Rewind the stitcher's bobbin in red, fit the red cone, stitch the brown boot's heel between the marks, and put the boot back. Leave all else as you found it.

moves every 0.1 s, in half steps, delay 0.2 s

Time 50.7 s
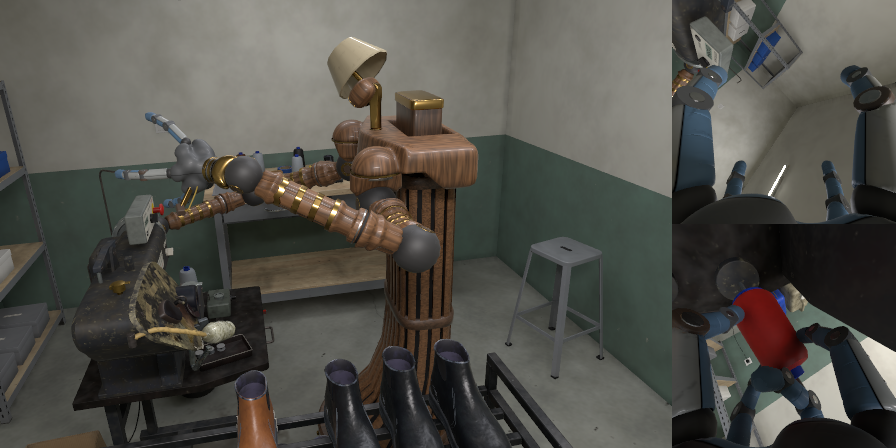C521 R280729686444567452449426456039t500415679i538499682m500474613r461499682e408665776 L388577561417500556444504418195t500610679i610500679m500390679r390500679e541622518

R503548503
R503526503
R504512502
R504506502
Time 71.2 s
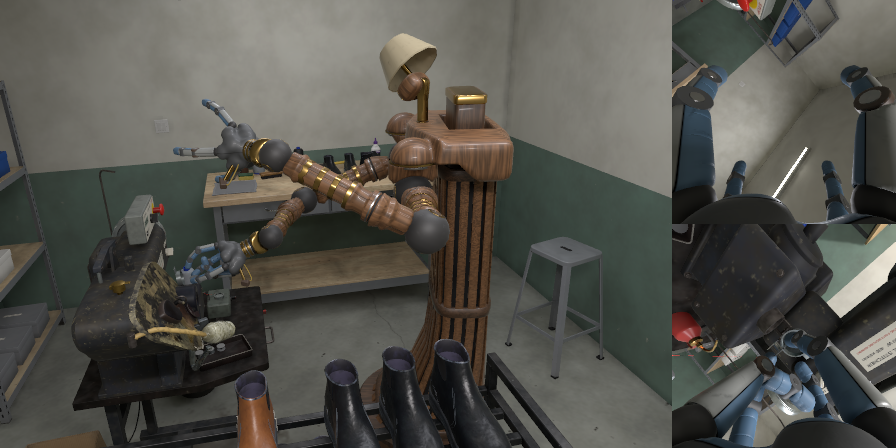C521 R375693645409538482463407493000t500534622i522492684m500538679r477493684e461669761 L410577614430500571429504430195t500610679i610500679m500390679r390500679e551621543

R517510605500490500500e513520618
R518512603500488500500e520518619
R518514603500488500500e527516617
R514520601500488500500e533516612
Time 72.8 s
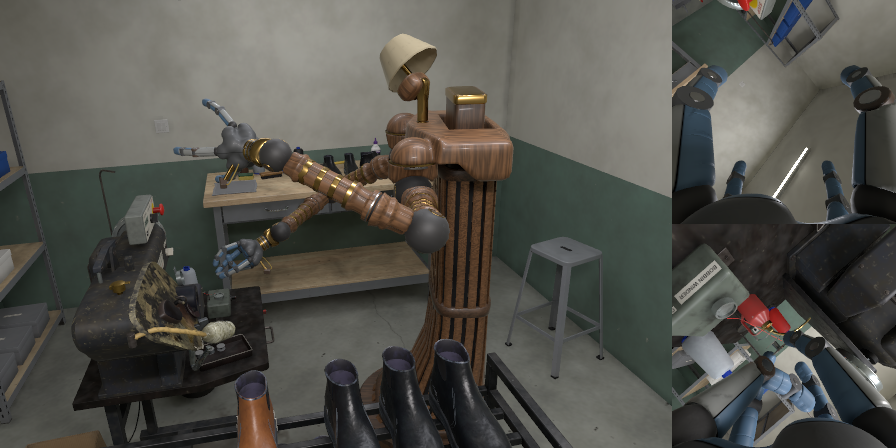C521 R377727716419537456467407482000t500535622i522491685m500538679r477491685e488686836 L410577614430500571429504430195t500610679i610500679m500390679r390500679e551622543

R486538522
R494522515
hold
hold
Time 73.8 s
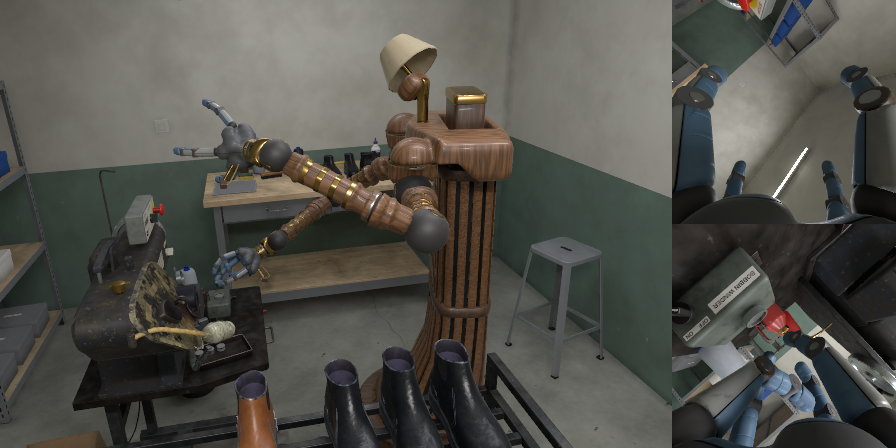C521 R373738722419537455467407482000t500535622i522491685m500538679r477491685e492691836 L409577614430500571429504430195t500610679i610500679m500390679r390500679e551622543

R496546494490500518500
R496542498490500518500
R502536501495500513500
R504526502498500506500
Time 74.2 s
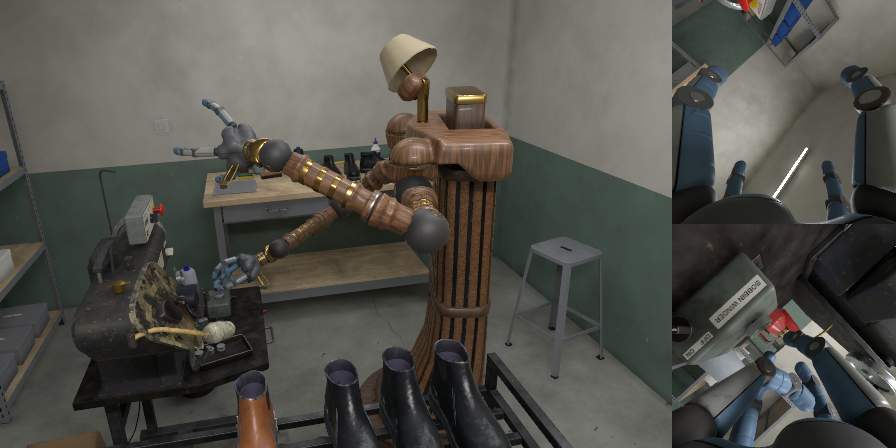C521 R371744721416528454475404486000t500534622i522491685m500538679r477491685e500705830 L409577614430500571429504430195t500610679i610500679m500390679r390500679e551622543

R504514502
R501510503
hold
R502500501
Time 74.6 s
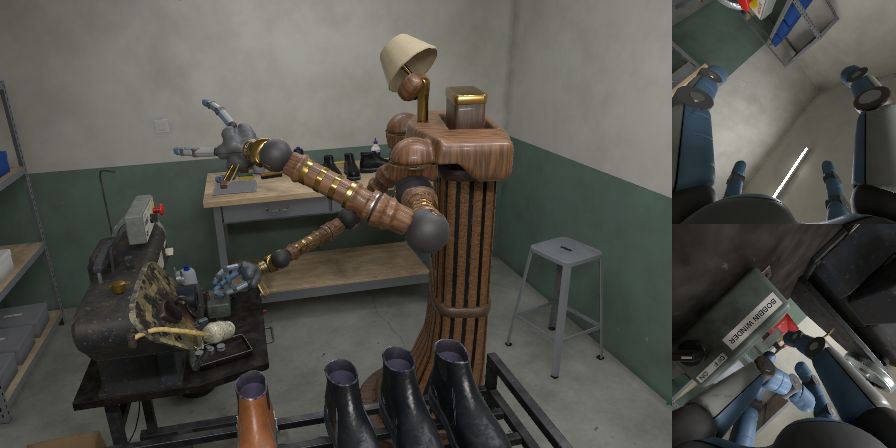C521 R371750721415523453480403489000t500535622i522491685m500538679r477491685e507715823 L410577614430500571429504430195t500610679i610500679m500390679r390500679e551622543

hold
hold
hold
Ri507505501r493505501
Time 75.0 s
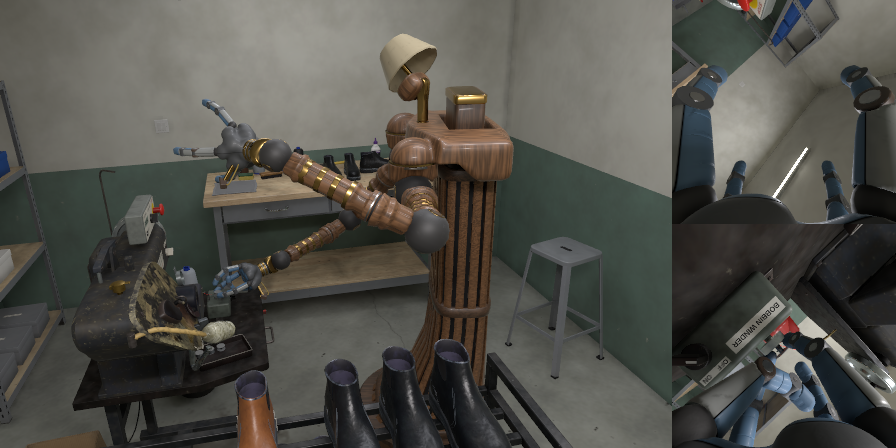C521 R371751721415523453480403489000t500534622i519491684m500538679r480491684e508716823 L409577614430500571429504430195t500610679i610500679m500390679r390500679e551622543

Ri507508501r493508501
Ri508510501r492509501
Ri508505500r492504500
Ri508501500r492501500
Ri508499500r492499500
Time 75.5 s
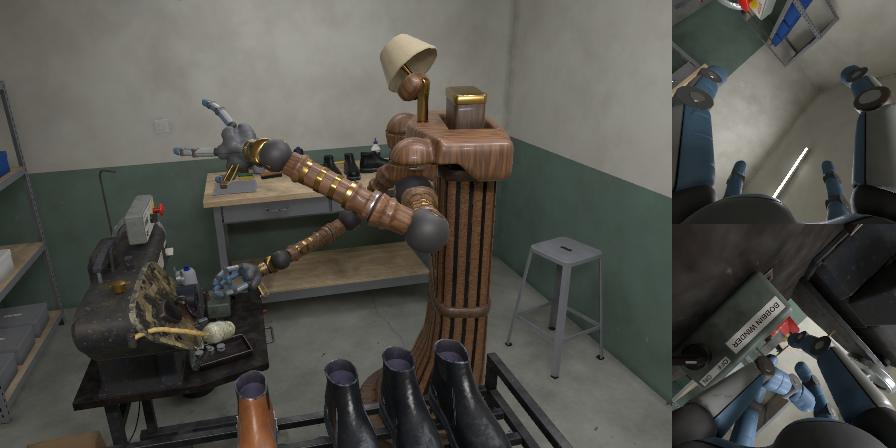C521 R371751721415523453480403489000t500535622i525499685m500538679r474499685e508716823 L409577614430500571429504430195t500610679i610500679m500390679r390500679e551622543

Ri506499499r494500499
Rr497500499
Ri501500498r500500498
Ri498500498r502500498
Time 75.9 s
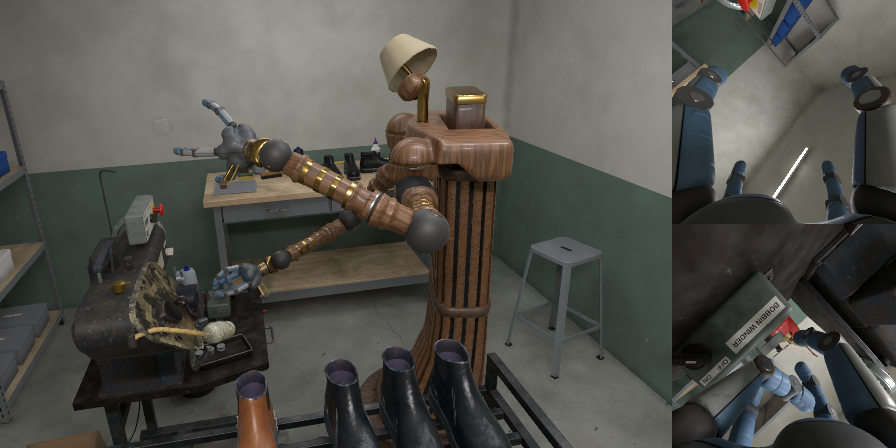C521 R371751721415523453480403489000t500535622i534500684m500538679r465499684e508716823 L409577614430500571429504430195t500610679i610500679m500390679r390500679e551622543

Ri497500497r503500497
Ri496500497r504500497
Rr504500497
R501488503e487486505
R501474503e478474517
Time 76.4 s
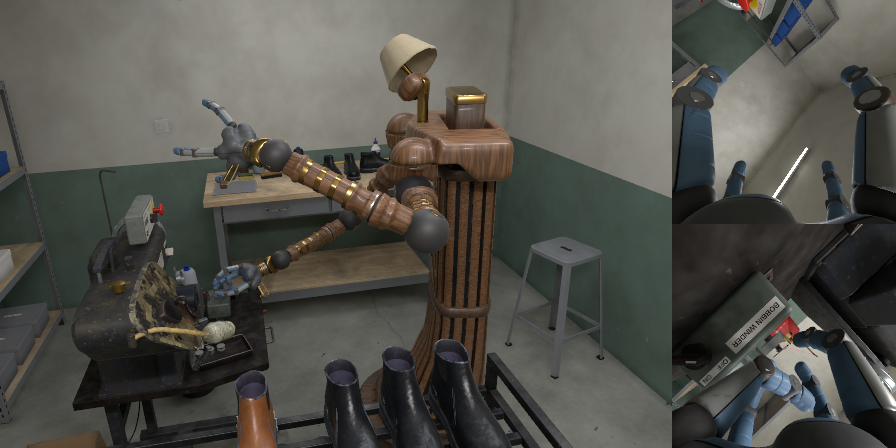C521 R371751721415523453480403489000t500535622i531500680m500538679r469500680e508716823 L409577614430500571429504430195t500610679i610500679m500390679r390500679e551622543

R505458504503500493500e460450533
R509450504509500484500e445424544
R508446506512500481500e433402546
R509452504510500482500e432398539
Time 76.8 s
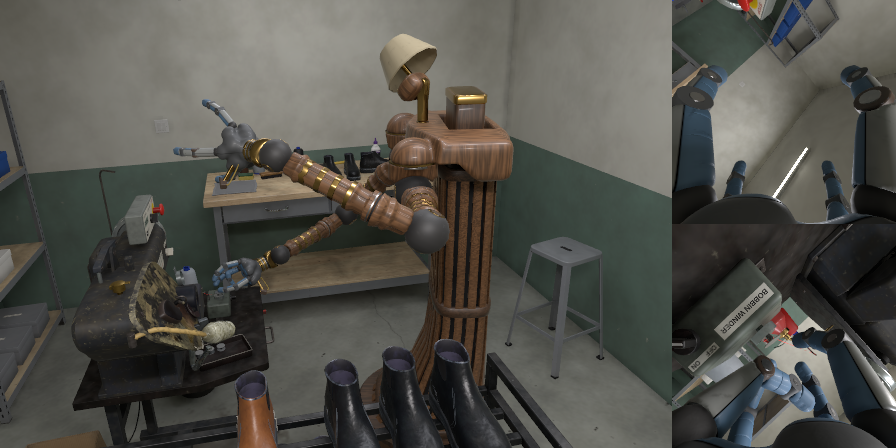C521 R372744721415526454477404487000t500534622i530500679m500538679r470500679e504711827 L409577614430500571429504430195t500610679i610500679m500390679r390500679e551622543

R507464503506500490500
R506478502
R504490502501498498500
hold
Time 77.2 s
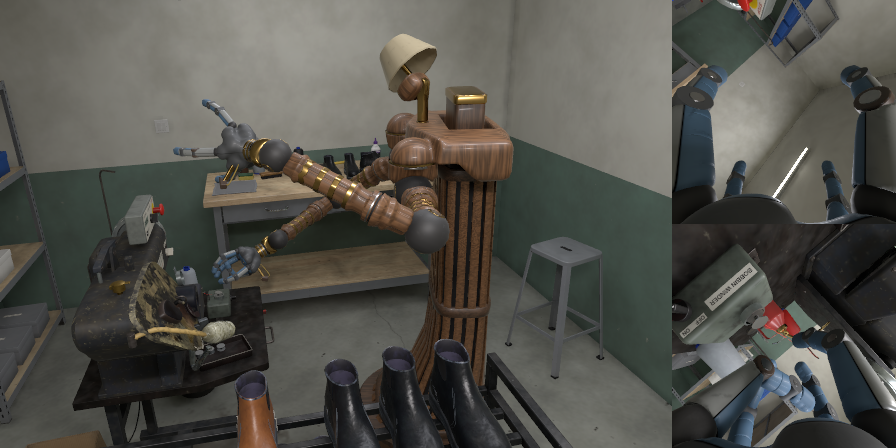C521 R373736722418537456468407481000t500535622i530500679m500538679r470500679e493693835 L409577614430500571429504430195t500610679i610500679m500390679r390500679e551622543

hold
hold
hold
R496524498
R491552496
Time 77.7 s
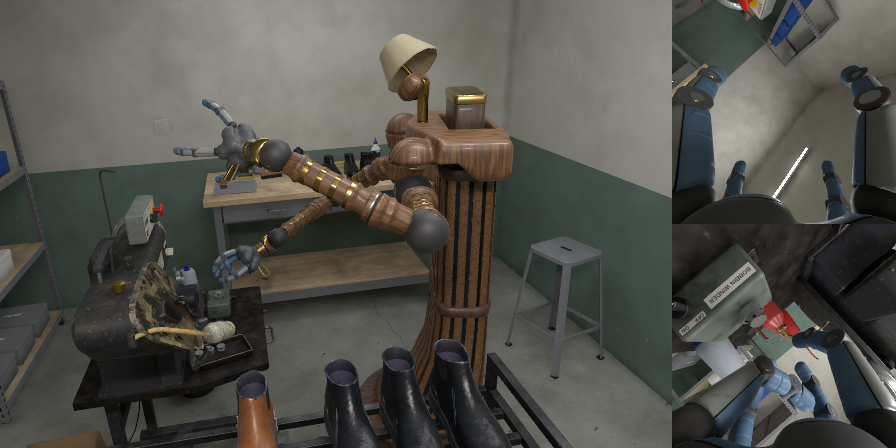C521 R373736722419538455467407481000t500534622i530500679m500538679r470500679e492691836 L409577614430500571429504430195t500610679i610500679m500390679r390500679e551622543

R492560494
R493552497497502501500
R496542500
R499534502e506520481
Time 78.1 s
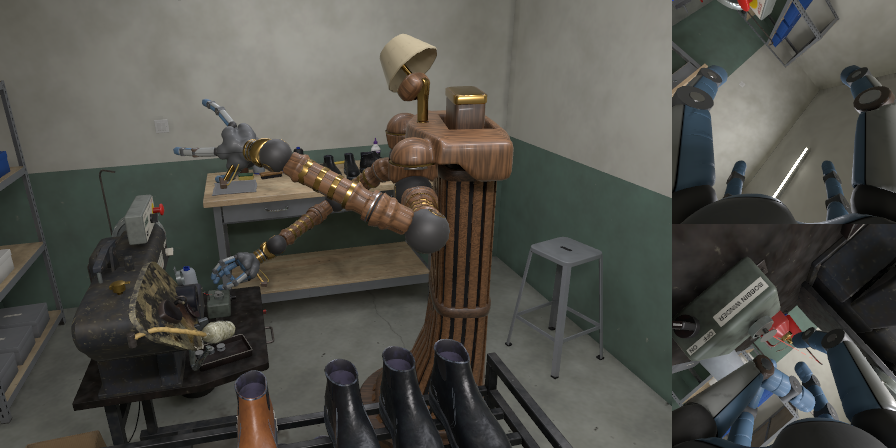C521 R371744720419538455467407481000t500535622i530500679m500538679r470500679e493697832 L409577614430500571429504430195t500610679i610500679m500390679r390500679e551622543

R502522501
R502512501
R502506501
hold
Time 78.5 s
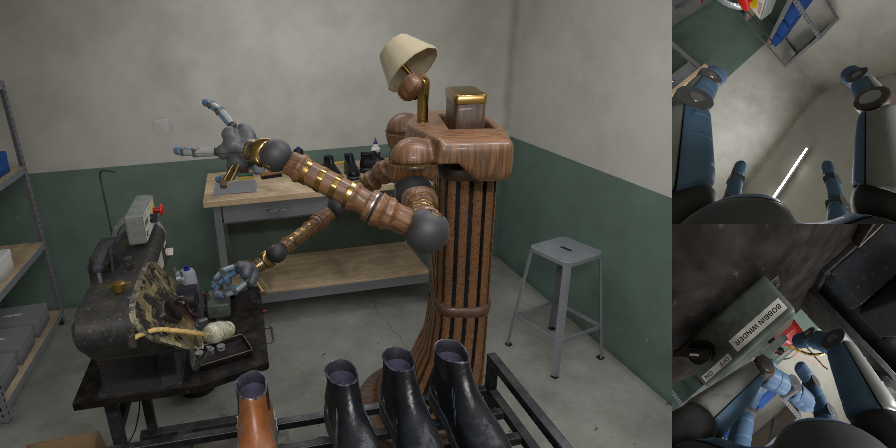C521 R371752720419537455467407482000t500535622i530500679m500538679r470500679e496702828 L410577614430500571429504430195t500610679i610500679m500390679r390500679e551622543

hold
hold
Ri493500500r507500500
hold
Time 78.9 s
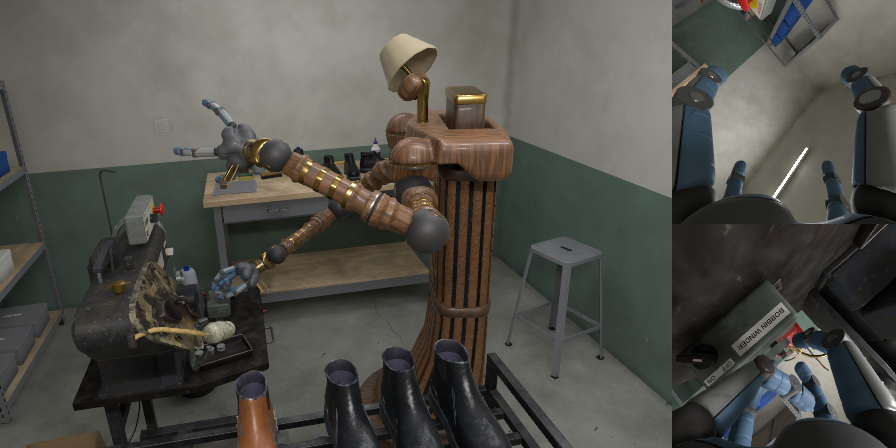C521 R370753720419537455467407482000t500534622i530500679m500538679r470500679e496703827 L409577614430500571429504430195t500610679i610500679m500390679r390500679e551622543

Ri493500500r507500500
Ri493500500r508501500
Ri492501500
Rr508499500
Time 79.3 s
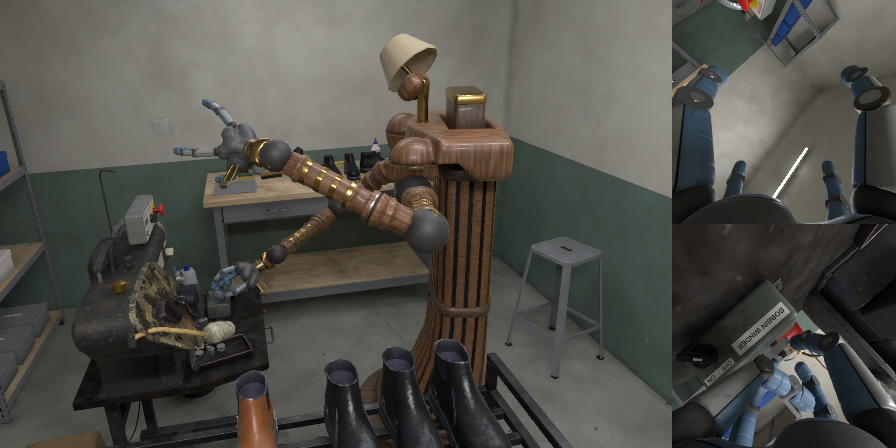C521 R370753720419537455467407482000t500535622i525500680m500538679r474500680e496703827 L409577614430500571429504430195t500610679i610500679m500390679r390500679e551622543

Ri492500499r507497499
Ri491498498r507496499
Ri489497497r510494497
R501500503i486496494r513493495
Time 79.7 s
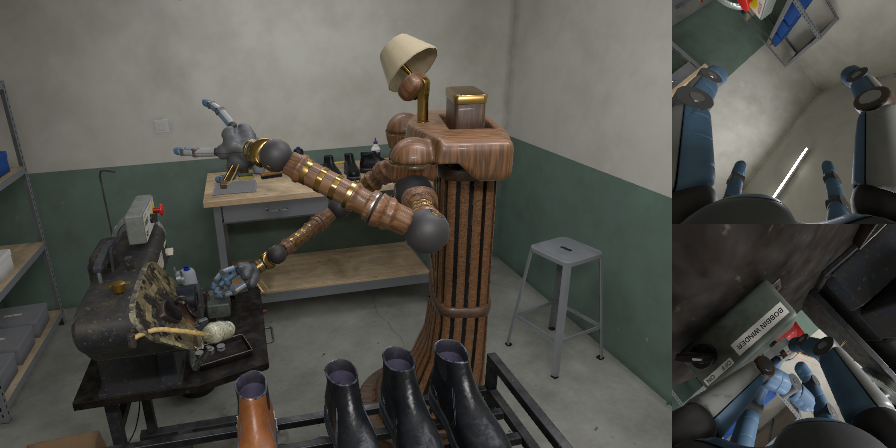C521 R371753720419537455467407482000t500534622i521501682m500538679r480502681e496703827 L410577614430500571429504430195t500610679i610500679m500390679r390500679e551622543

Ri485496492r516493491
Ri486496493r515493492
Rt500500499
Ri487497493r515495492
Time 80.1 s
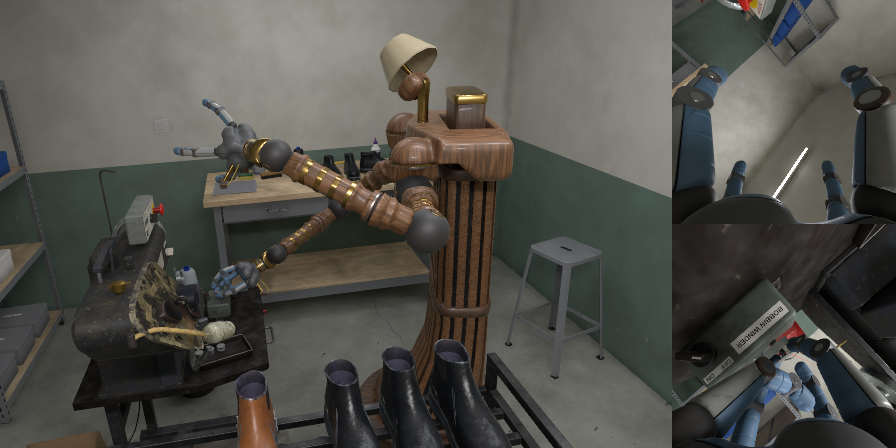C521 R371753720419537455468407482000t500534622i519500682m500538679r481500682e496703828 L410577614430500571429504430195t500610679i610500679m500390679r390500679e551622543

R504502502i488498494
R504498502t500500501r515496492
R502492501i488499494r515497492
R502484501i488500494r515499492
R504476502i488502494r515502492
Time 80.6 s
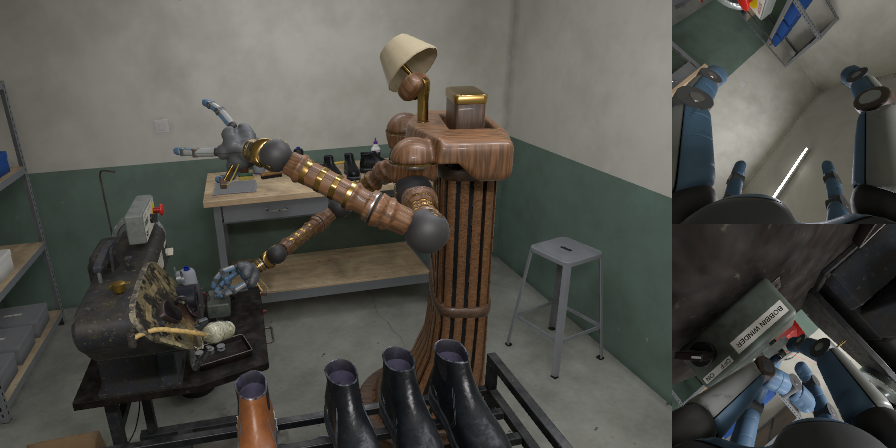C521 R371752720418537455468407482000t500534621i519499682m500538679r482498681e496703828 L409577614430500571429504430195t500610679i610500679m500390679r390500679e551622543

R508466506
R512464507
R508476508
hold
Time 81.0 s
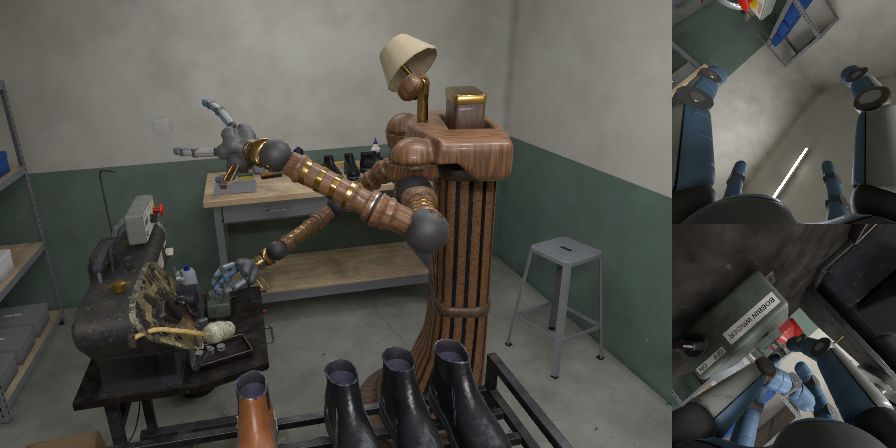C521 R371748720419537455467407482000t500534622i519499682m500538679r482499681e495700830 L409577614430500571429504430195t500610679i610500679m500390679r390500679e551622543

hold
hold
hold
hold
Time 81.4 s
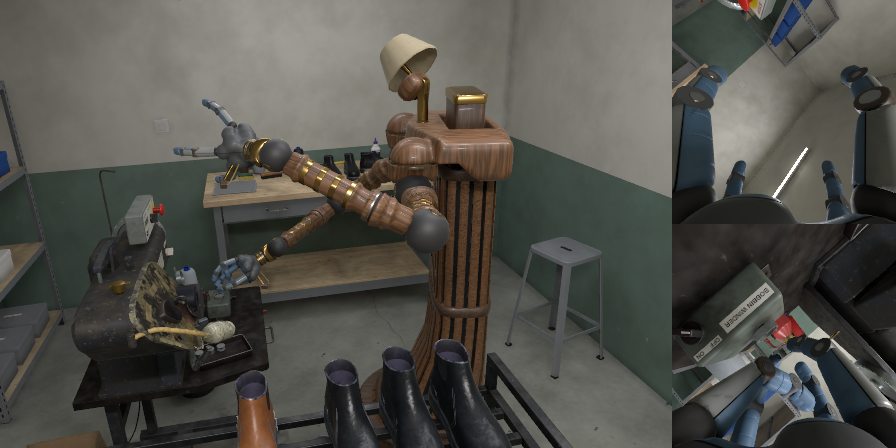C521 R372745721419537455467407482000t500535622i519500682m500538679r482499681e495699832 L409577614430500571429504430195t500610679i610500679m500390679r390500679e551622543

hold
R494512498
R488524493502498501500
R492526494
R498520499
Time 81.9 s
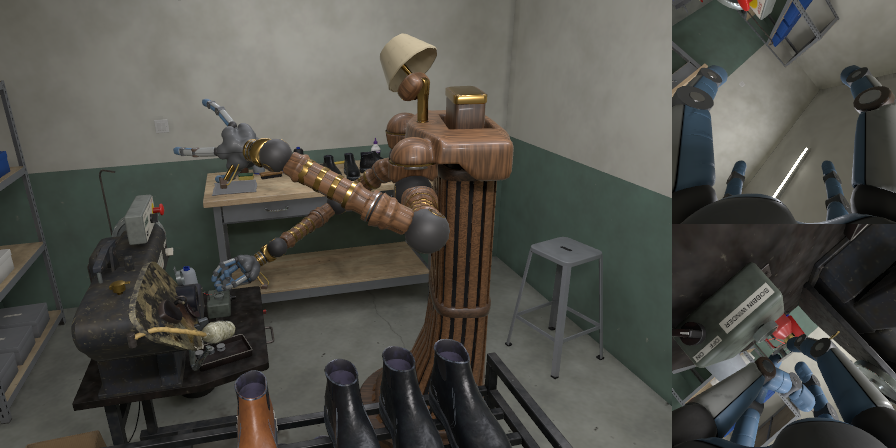C521 R371746721419537455467407482000t500534622i519500682m500538679r482499681e495699831 L410577614430500571429504430195t500610679i610500679m500390679r390500679e551622543

R504514502
R503508503
R503504503e494498498
R505502504
